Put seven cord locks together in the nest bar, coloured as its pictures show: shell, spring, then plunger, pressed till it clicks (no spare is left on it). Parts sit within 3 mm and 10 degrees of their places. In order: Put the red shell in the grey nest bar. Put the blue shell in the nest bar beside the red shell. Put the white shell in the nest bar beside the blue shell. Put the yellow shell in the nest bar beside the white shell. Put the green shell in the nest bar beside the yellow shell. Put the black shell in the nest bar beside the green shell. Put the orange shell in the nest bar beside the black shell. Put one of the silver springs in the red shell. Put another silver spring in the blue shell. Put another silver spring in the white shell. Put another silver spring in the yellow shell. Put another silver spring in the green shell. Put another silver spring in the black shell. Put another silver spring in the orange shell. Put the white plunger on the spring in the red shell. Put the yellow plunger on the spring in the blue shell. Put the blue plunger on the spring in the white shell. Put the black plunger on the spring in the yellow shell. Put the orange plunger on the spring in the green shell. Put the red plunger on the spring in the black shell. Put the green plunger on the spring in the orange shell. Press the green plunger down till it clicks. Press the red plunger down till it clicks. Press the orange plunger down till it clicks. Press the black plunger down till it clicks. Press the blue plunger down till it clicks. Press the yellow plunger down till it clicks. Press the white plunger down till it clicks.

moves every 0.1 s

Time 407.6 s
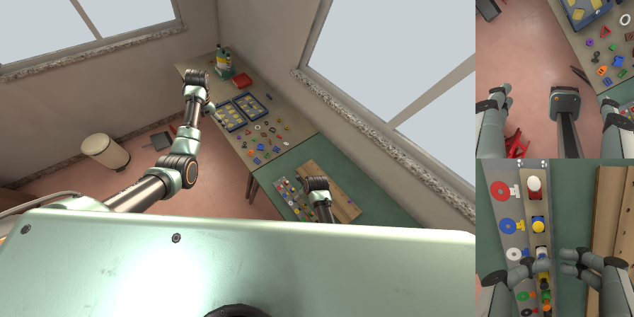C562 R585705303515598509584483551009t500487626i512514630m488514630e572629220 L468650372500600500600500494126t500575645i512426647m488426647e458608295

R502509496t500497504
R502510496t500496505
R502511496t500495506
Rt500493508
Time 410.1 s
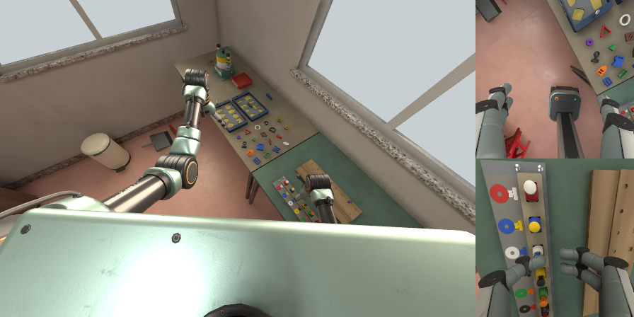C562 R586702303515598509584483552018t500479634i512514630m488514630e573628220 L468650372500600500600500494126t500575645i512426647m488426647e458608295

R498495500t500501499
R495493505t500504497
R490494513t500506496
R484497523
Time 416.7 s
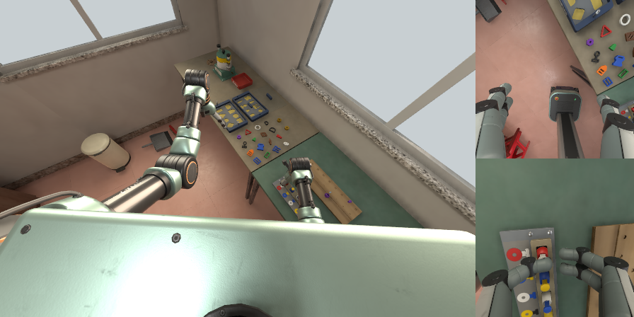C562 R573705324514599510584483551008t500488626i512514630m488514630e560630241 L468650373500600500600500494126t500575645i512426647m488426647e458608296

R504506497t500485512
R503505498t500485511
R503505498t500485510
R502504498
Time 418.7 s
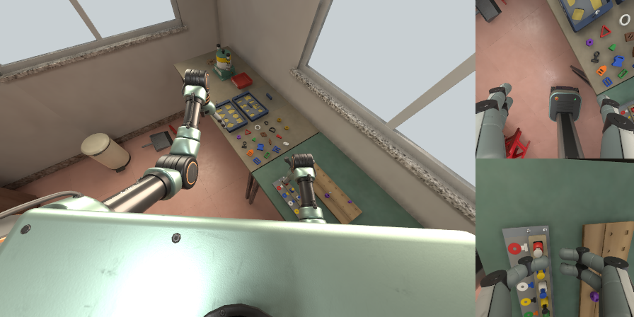C562 R573699323515598509584482552013t500484630i512514630m488514630e559630239 L468650372500600500600500494126t500575645i512426647m488426647e458608295

hold
hold
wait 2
R500496499t500496499i500505500m500505500
R500491499500500501500t500487501i500513500m500513500
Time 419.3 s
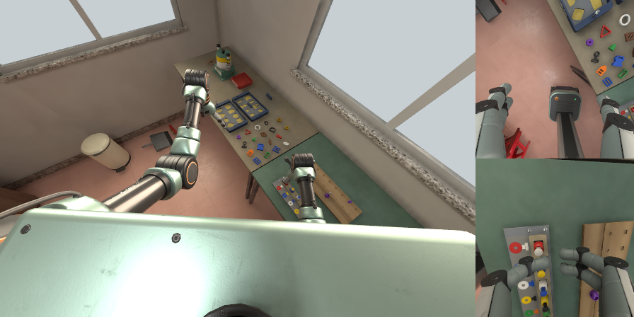C562 R573698323515598509584482551012t500485630i512514630m488514630e559630239 L468650372500600500600500494126t500575645i512426647m488426647e458608295

R501485498499500502500t500481503i500521505m500521505
R501479496498500503500t500480510i500526516m500526516
R502472493497500504500t500474515i500527515m500527515
R502468489497500505500t500471512i500524509m500524509
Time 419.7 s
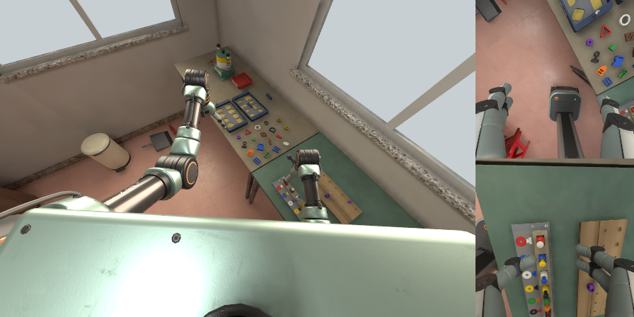C562 R573689322511599507585487552064t500461639i512542644m488542644e562630238 L468650372500600500600500494126t500575645i512426647m488426647e458608295

R503468483497500506500t500471506i500525503m500525503
R503472479496500506500t500474502i500525501m500525501
R504476478496500505500t500483500
R504482480497500504500
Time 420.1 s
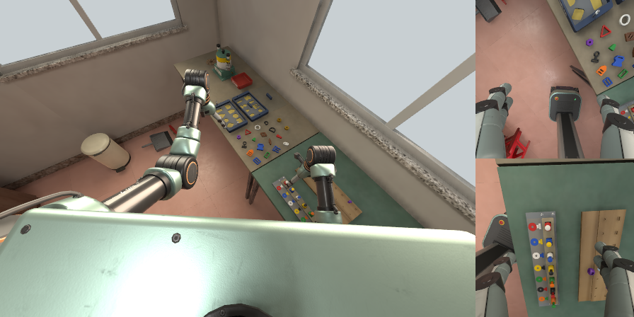C562 R575678314503600502585496552126t500427646i512572647m488572647e570630234 L468650372500600500600500494126t500575645i512426647m488426647e458608295

R503487483498500503500
R502491487
R501494490
R501496492
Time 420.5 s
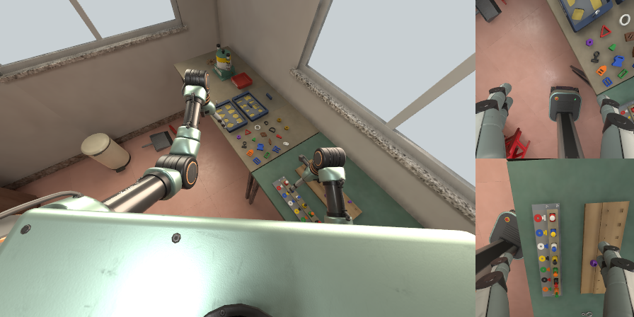C562 R576674309501600501585499552126t500425646i512574647m488574647e575629230 L468650372500600500600500494126t500575645i512426647m488426647e458608295

hold
R500498497
hold
hold
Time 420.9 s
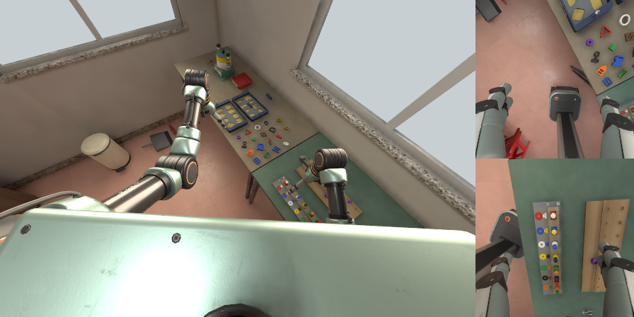C562 R576673308501600501585499552126t500425646i512574647m488574647e576629229 L468650372500600500600500494126t500575645i512426647m488426647e458608295

hold
hold
hold
hold
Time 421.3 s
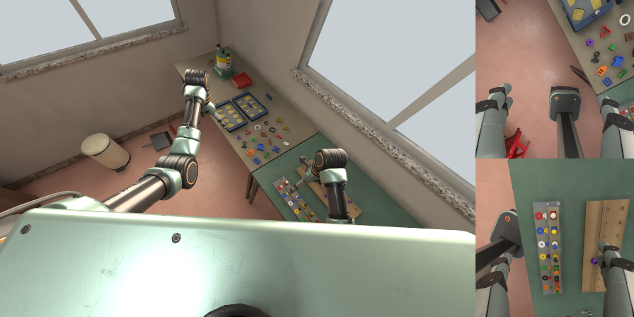C562 R576673308501600500585499552126t500425646i512574647m488574647e576629229 L468650372500600500600500494126t500575645i512426647m488426647e458608295

hold
hold
hold
hold
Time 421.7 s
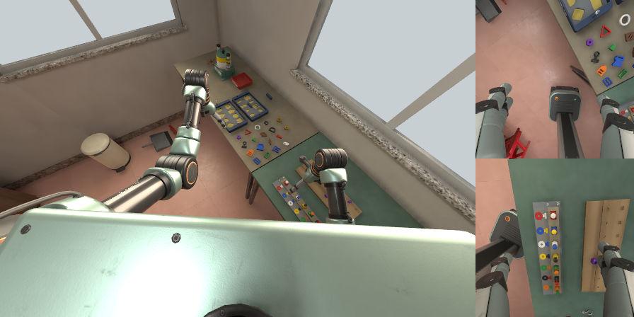C562 R576673308501600500585499552126t500425646i512574647m488574647e576629229 L468650372500600500600500494126t500575645i512426647m488426647e458608295

done
